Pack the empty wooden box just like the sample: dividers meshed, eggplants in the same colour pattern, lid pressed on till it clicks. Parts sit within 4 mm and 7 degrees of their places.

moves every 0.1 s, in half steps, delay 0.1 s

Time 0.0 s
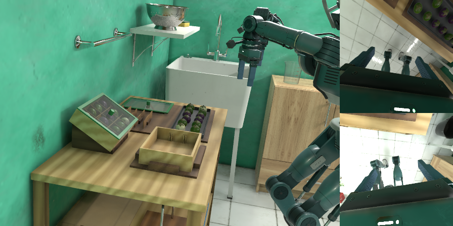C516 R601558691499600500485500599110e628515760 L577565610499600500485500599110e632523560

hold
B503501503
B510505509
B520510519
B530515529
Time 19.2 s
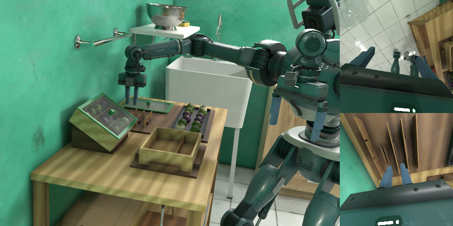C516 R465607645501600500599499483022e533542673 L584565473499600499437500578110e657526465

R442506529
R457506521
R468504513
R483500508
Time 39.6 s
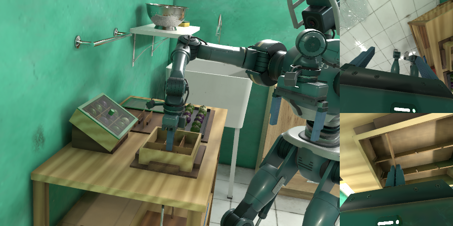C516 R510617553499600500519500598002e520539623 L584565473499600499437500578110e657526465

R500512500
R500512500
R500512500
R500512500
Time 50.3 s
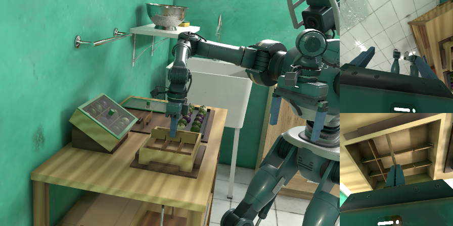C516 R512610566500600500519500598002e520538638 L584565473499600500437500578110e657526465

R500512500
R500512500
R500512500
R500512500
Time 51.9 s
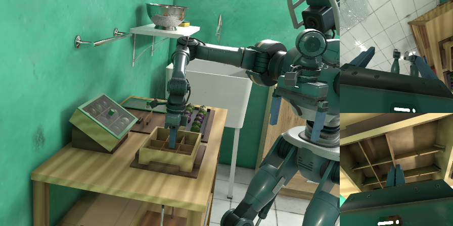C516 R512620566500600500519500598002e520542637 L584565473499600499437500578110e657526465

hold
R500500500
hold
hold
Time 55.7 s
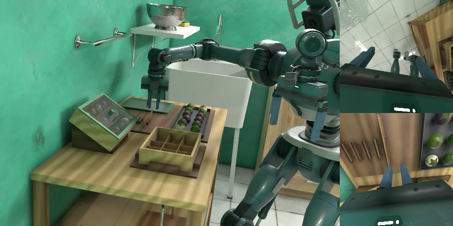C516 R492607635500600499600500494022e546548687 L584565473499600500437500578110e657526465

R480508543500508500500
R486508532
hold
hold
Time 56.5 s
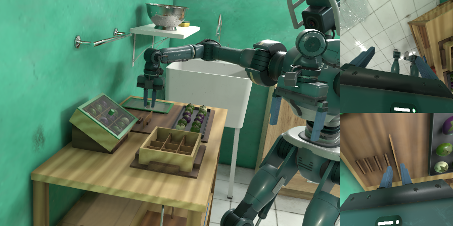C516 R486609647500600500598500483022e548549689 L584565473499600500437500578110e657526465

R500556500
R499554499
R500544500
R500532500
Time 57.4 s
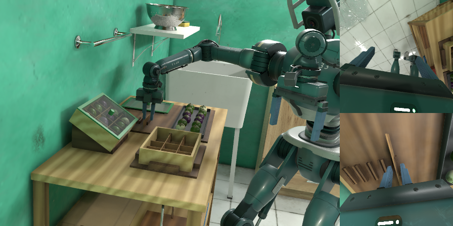C516 R486623647500600500599500483022e546549687 L584565473499600499437500578110e657526465

hold
R500500500500500500500
hold
hold
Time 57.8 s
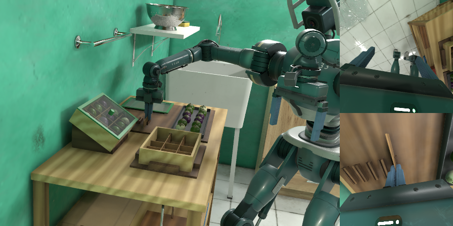C516 R486623647500600500599500483003e546549687 L584565473499600500437500578110e657526465

hold
R500486500
R500464500
R506442495
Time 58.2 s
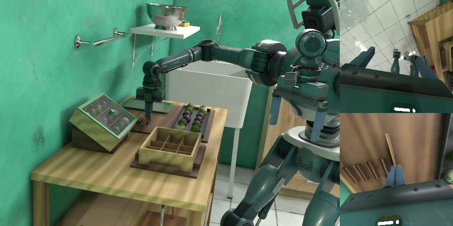C516 R486621647500600500599500483002e546549688 L584565473500600499437500578110e657526465

R516424485
R531428471500496500500
R545454458501488499500
R547478451501480499500
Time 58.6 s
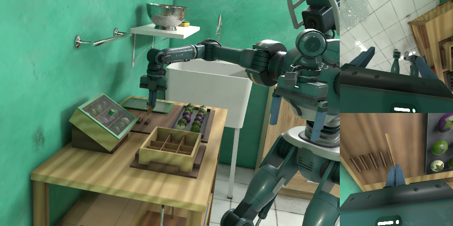C516 R491607643499600500599501485002e549549690 L584565473499600500437500578110e657526465

R538490453499472499500
R530494456499464499500
R526496454499462499500
R522498453500462500500
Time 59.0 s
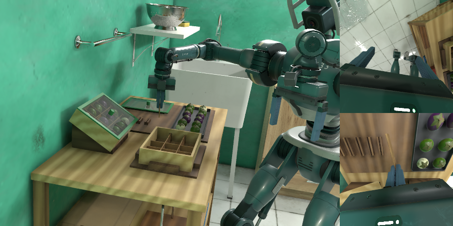C516 R498605633499600500600501507002e548548689 L584565473500600499437500578110e657526465

R522498453500464500500
R519500453500464500500
R519500453499464499500
R517500451499462499500e475488476
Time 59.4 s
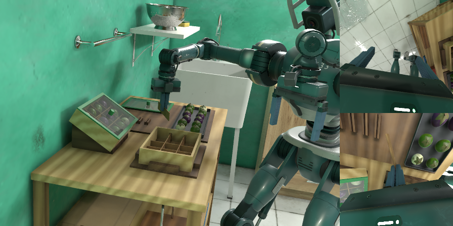C516 R503605623499600500594501534002e544547686 L584565473499600499437500578110e657526465

R517500451500462500500e475484474 Le503496500
R517500451500464500500e476484471
R514500451500464500500e476486471
R514500451499462499500
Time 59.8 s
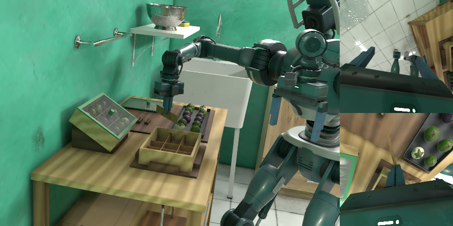C516 R506605614500600500584500555002e539544680 L584565473499600500437500578110e657526465

R514500451500462500500
R514502451500464500500
R514502451500464500500
R514502451499464499500
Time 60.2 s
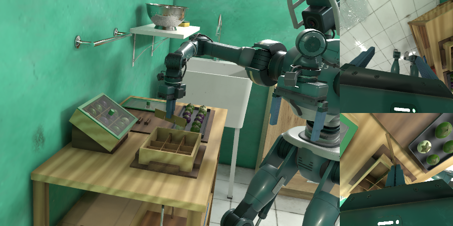C516 R509605602500600500563500578002e533542673 L584565473499600499437500578110e657526465

R514500451499464499500
R513500450500464500500
R513500450499462501500
R514502451499464501500e482486457
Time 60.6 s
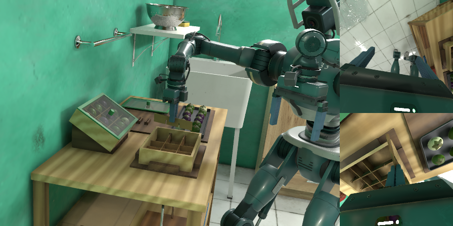C516 R512605591500600500540500592002e528540664 L584565473499600499437500578110e657526465

R514502451499466499500
R513502455500472500500
R510508466
R505508479
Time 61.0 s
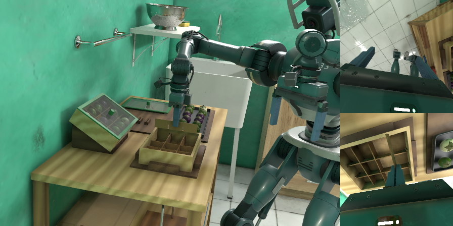C516 R515605582500600500518500598002e524537655 L584565473500600500437500578110e657526465

R503504492
hold
R500500500
hold
R500504500
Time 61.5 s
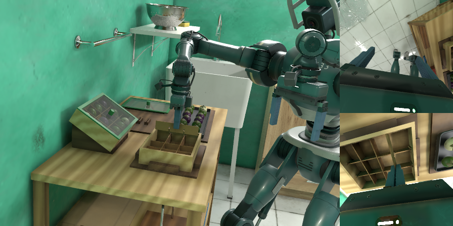C516 R515606580500600500519500598002e524538653 L584565473499600499437500578110e657526465

R500508500
R500510500
R499510499
R500512500
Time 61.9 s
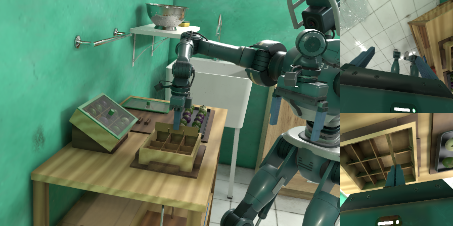C516 R515608580500600500519500598002e523538653 L584565473499600499437500578110e657526465

R500512500
R500512500
R500512500
R500512500
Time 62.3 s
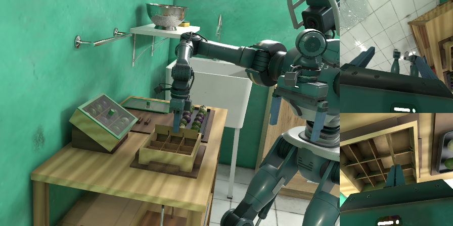C516 R515610580500600500519500598002e523539652 L584565473499600499437500578110e657526465

R500512500
R500512500
R501512501
R501512501
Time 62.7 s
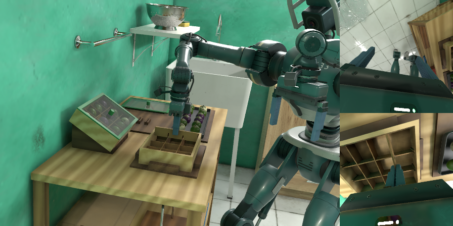C516 R515613580500600500519500598002e523540652 L584565473499600500437500578110e657526465

R500512500
R499512501
R500512500
R500512500
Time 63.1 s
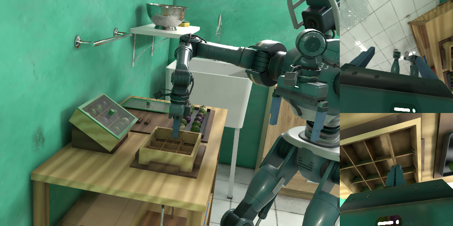C516 R515615580500600500519500598002e523541651 L584565473499600500437500578110e657526465

R500512500
R500512500
R500510500
R500510500
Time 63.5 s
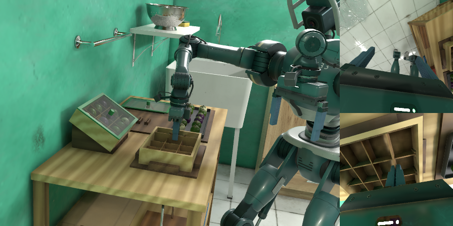C516 R515618580500600500519500598002e523542651 L584565473499600499437500578110e657526465

R500512500
R500512500
R500512500
R500510500
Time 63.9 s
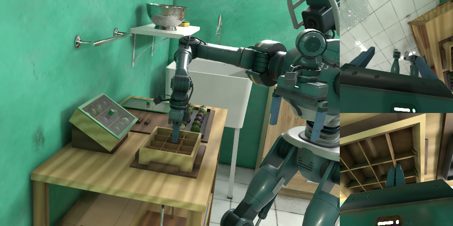C516 R515620580500600500519500598002e522543651 L584565473499600500437500578110e657526465

hold
R500500500
hold
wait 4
R500500500500500500512
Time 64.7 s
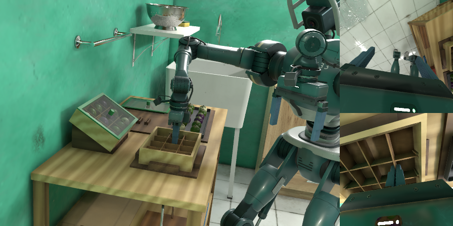C516 R515621580500600500519500598002e522543650 L584565473499600500437500578110e657526465

hold
hold
hold
R500494500
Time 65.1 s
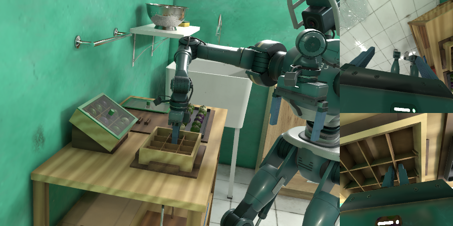C516 R515621580500600500519500598014e522543650 L584565473499600500437500578110e657526465

R500478500
R499462499
R499454499
R500454500
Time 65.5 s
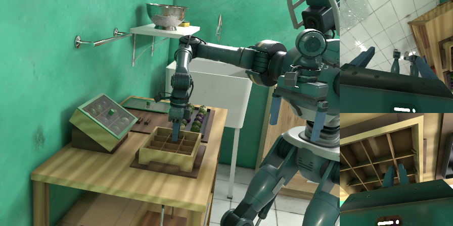C516 R515617580499600500519501598014e523542651 L584565473499600500437500578110e657526465

R500458500
R500470500
R500486500
R500496500
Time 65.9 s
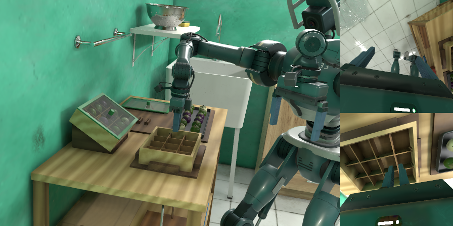C516 R515608580500600500519501598014e523539653 L584565473499600500437500578110e657526465

hold
hold
B500500497
B500500485
B500500467
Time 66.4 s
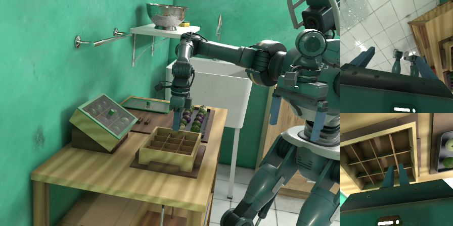C516 R515608580500600500519500598014e524539653 L584565474499600500438500578110e657526465

B500500451
B500500441
B500500438
B500500442
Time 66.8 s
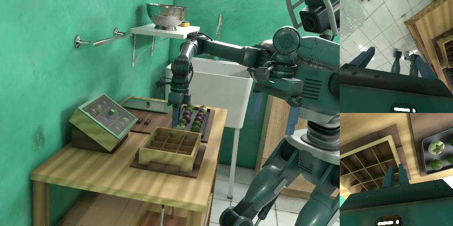C516 R515608593500600500529500596014e532539667 L572565480499600500446500584110e641526464

B500500455
B500500474
hold
hold
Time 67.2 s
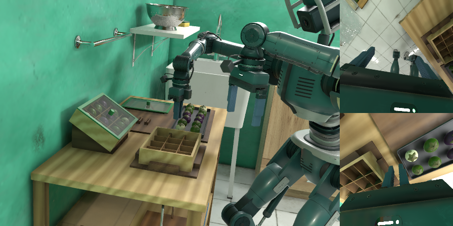C516 R516608613500600500543501590014e543539682 L556565492500600500459500591110e623526466

hold
hold
hold
R505502512500514500500
